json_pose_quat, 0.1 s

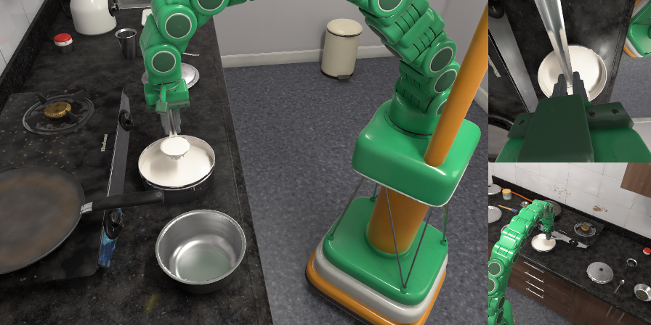R 492 574 136, 5 -5 -100, -62 -78 1, 16. Camera -126 1096 750, 44 -58 -68, -80 -60 0
{"arm": {"position": [0.492, 0.574, 0.136], "rotation": [0.014, 0.943, -0.331, 0.033], "gripper": 0.016}}

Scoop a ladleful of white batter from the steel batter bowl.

{"arm": {"gripper": 0.000}}
